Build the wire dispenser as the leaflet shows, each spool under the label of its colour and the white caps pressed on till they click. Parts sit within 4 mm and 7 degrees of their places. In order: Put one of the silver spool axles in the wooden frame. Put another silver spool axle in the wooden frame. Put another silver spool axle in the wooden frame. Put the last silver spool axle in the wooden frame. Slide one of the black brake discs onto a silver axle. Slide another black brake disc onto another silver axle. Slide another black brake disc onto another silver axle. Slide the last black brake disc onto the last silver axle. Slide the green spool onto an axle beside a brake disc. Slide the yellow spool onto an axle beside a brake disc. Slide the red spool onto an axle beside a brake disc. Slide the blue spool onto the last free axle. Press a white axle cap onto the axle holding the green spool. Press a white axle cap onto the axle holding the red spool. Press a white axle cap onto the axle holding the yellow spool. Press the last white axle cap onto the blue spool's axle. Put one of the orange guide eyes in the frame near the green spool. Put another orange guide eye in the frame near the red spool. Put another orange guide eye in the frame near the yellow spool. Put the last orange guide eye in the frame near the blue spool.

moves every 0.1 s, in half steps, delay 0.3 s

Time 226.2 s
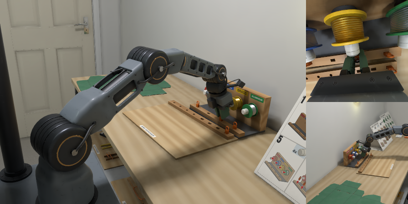C521 R573620513532593516547499412015e497551450

hold
R500504500500500500515
hold
hold
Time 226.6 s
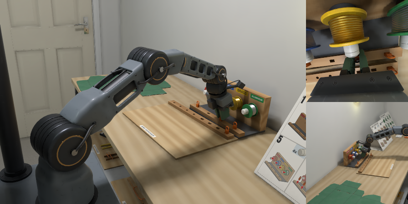C521 R573620513532594516547499412015e497551450

hold
hold
hold
R501492502
R500482500
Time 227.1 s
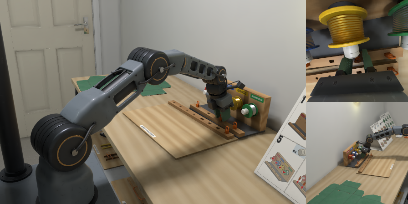C521 R573621513532594516547499412030e497552450

R501472491
R500468474
R500470452501502497500
R501472430503504497500
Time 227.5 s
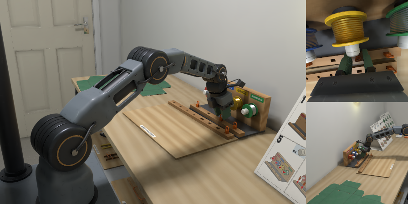C521 R573618513532593516547499412030e497551450

R501474419504506494500
R502478421504506494500
R499486435504504494500
R501496450502502495500
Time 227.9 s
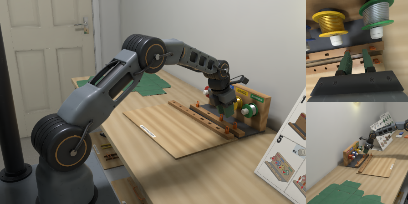C521 R573612501534593517546499411030e494541443

R501506467502502495500
R501516487
R499516498
R500512500
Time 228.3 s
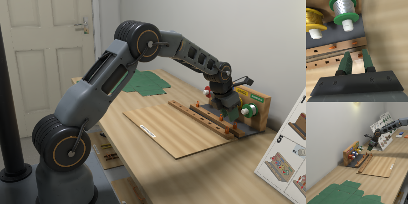C521 R573610488539590518543500410030e490531435

hold
hold
hold
R500510500
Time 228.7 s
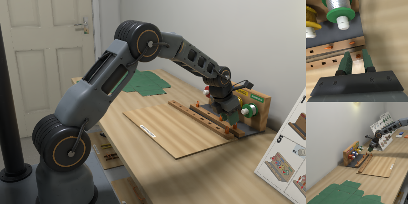C521 R573612488540590519543500410030e490531434

R500520500
R499528498498500501500
R499530498
R498528501
R500520500
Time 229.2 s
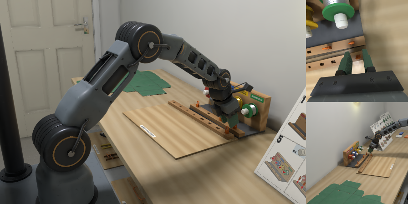C521 R573615488539590519543500410030e491532435

R500510500
hold
R500502500
hold
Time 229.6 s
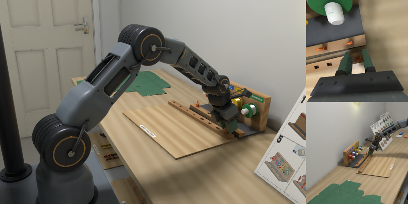C521 R573620488539590518543499410030e492534436

hold
hold
R500500500500500500470
hold
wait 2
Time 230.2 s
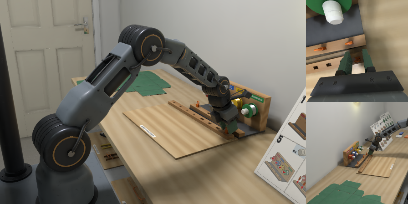C521 R573621488539590518543499410030e493534436

hold
hold
hold
hold
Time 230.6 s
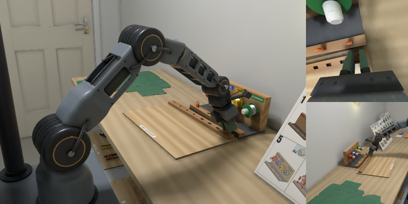C521 R573621488539590518543499410015e493534436

R500484500
R499470503
R495466519
R493472540501502502500
R487478566499502503500
R481484588498502501500
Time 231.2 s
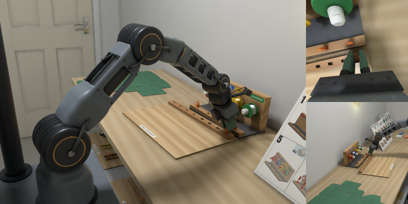C521 R572618488539590518543499410015e492533435

R478488602498502501500
R479490604500504500500
R481490599
R480492593503502497500
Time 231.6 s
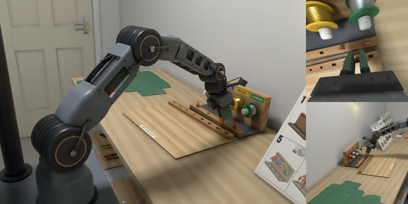C521 R570613501539591517542499409015e491536441

R484500576
R489508557503500497500
R494516533
R498520512
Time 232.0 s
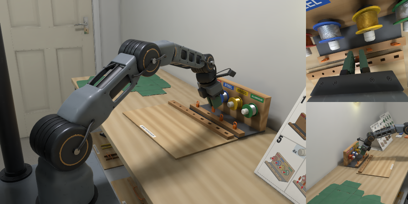C521 R565611523540590516540499408015e491548453

R501516502
R502510499
hold
R499500498
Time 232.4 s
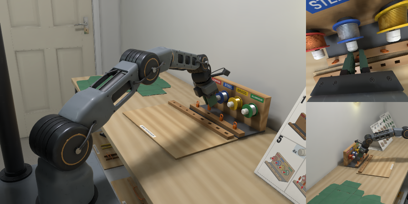C521 R564613531541590517540499408015e491554458

hold
hold
R500504500498502501500
R499510498496502502500
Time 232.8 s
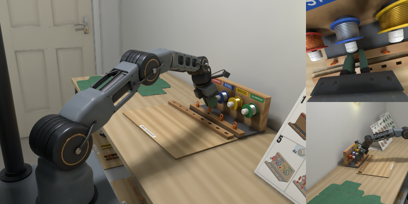C521 R564615531541590517540499408015e491555458

R497514499
R500512500
R500508500
R500506500
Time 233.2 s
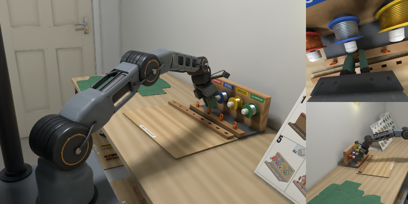C521 R564616531541590516539498408015e491556458

hold
hold
hold
R500506500
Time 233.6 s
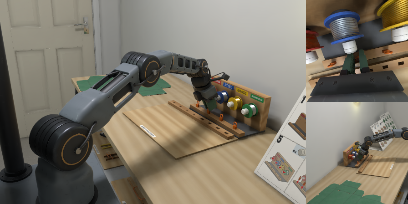C521 R564618531540590515539498408015e491556458

R500510500
R500510500
R500506500
hold
hold
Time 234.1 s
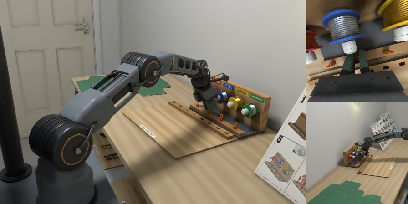C521 R564619531540590515539498408015e491557459

hold
R500500500500500500515
hold
hold
hold
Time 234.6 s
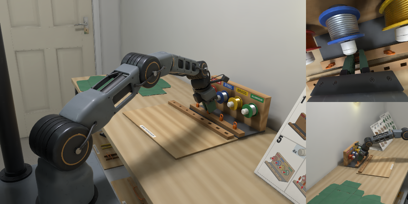C521 R564620531540590515539498408015e491557459

hold
hold
R501492497
R499480498
R497462499
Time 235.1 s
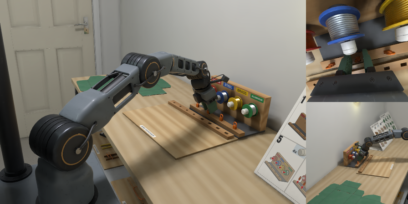C521 R564620531540590515539498408030e491557459

R492444497
R483430490
R469424483
R462430481
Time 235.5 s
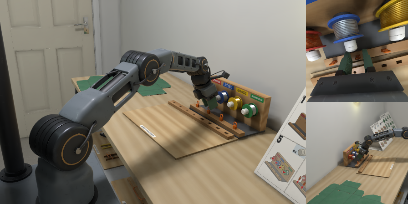C521 R563614531540590515539498408030e491555458

R467442483
R478458488
R486470493
R490478496
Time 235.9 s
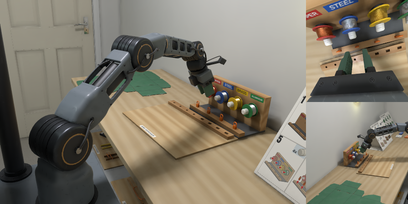C521 R557599527541590516539498408030e486544454

R495486498
hold
hold
hold
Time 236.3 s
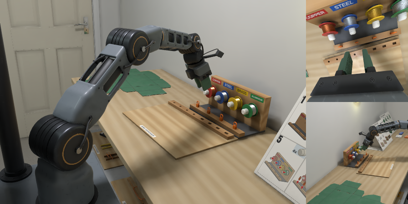C521 R554593526541590515539498408030e483538451

hold
hold
hold
hold
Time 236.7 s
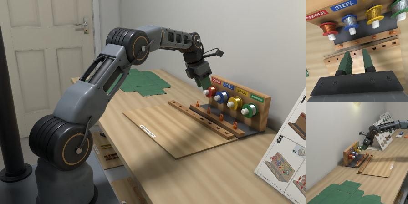C521 R554592526541590515539498408030e482538451

hold
hold
hold
hold
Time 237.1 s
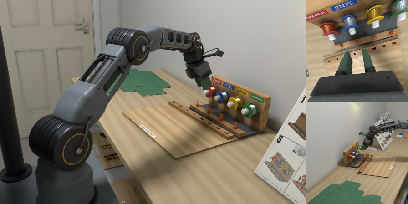C521 R554592526541590515539498408030e482538451

done
